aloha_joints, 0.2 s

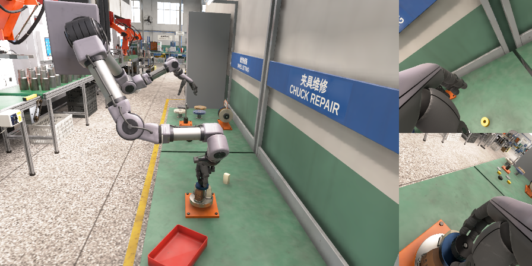R joints 18 20 70 54 -94 -95, 456 -331 127, 0 -1 -100, 0 100 -1, 41, tips 15 19 124, 23 74 125, 5 74 125, -11 40 62, -27 38 56. L joints 26 26 93 25 -81 1, 592 425 351, 0 0 -100, -100 0 0, 96, tips 15 12 123, 26 -105 124, 5 -106 125, -16 -106 122, -40 -102 103. Torso joints 686. Base. Camera 124 -1228 685, 31 89 -34, 95 -31 4
[0.448, 0.447, 1.625, 0.442, -1.422, 0.024, 1.00, 0.015, 0.012, 0.123, 0.026, -0.105, 0.124, 0.005, -0.106, 0.125, -0.016, -0.106, 0.122, -0.040, -0.102, 0.103, 0.323, 0.341, 1.227, 0.950, -1.636, -1.658, 0.42, 0.015, 0.019, 0.124, 0.023, 0.074, 0.125, 0.005, 0.074, 0.125, -0.011, 0.040, 0.062, -0.027, 0.038, 0.056, 0.686, 0.000, 0.000, 0.000]

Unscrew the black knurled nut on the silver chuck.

[0.448, 0.447, 1.625, 0.441, -1.421, 0.024, 1.00, 0.015, 0.012, 0.123, 0.026, -0.105, 0.124, 0.005, -0.106, 0.125, -0.016, -0.106, 0.122, -0.040, -0.102, 0.103, 0.113, 0.387, 1.483, 0.959, -1.301, -1.129, 0.42, 0.015, 0.020, 0.124, 0.023, 0.075, 0.125, 0.005, 0.074, 0.125, -0.012, 0.040, 0.065, -0.027, 0.038, 0.059, 0.686, 0.000, 0.000, 0.000]
